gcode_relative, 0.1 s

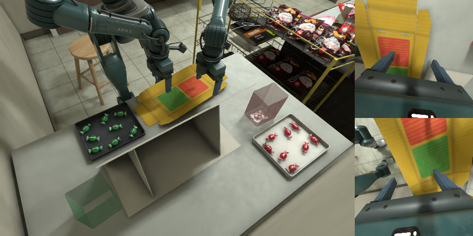R 437 -76 57, 0 0 -100, 100 -5 0, 96. L 552 60 57, 0 0 -100, 100 -5 0, 96. Base. Camera 971 -383 652, -48 35 -81, 58 82 1

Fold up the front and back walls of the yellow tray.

T1 G91 G1 X3.3 Y-2.7 Z-11.2 A0.1 B0.7 C2.6 S96.4
T2 G91 G1 X-3.8 Y2.2 Z-11.1 A-0.1 B-0.8 C2.6 S95.0
